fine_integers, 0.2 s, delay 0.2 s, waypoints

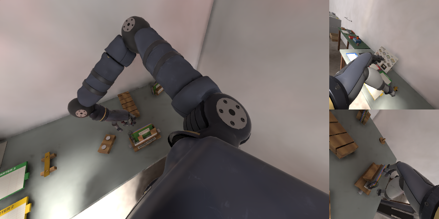R 409 -193 993, -23 11 -97, -32 -95 -3, 45, tips 15 17 124, 24 77 125, 6 77 125, -10 41 62, -22 41 56. L 360 399 1288, 66 -62 -43, -73 -66 -17, 96, tips 15 12 123, 21 -106 124, 4 -106 125, -13 -107 122, -28 -104 102. Base. Head -57 52. Camera 91 -64 1490, 34 -52 -78, -84 -54 0
40927,-19279,99306,-30094,4854,3819,4503,1526,1717,12443,2402,7691,12522,625,7750,12520,-979,4142,6194,-2181,4052,5611,36033,39947,128843,21600,-11089,14767,9600,1501,1195,12310,2111,-10563,12425,399,-10617,12531,-1256,-10691,12154,-2816,-10435,10223,0,0,0,-9976,9023

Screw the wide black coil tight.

38606,-18216,106969,-30112,4855,3849,4574,1537,1620,12441,2399,7724,12518,621,7819,12513,-980,4143,6435,-2166,4075,5678,36009,39903,128843,21602,-11090,14769,9600,1500,1195,12310,2111,-10563,12425,399,-10616,12531,-1257,-10691,12154,-2816,-10435,10223,3,0,0,-9958,9014
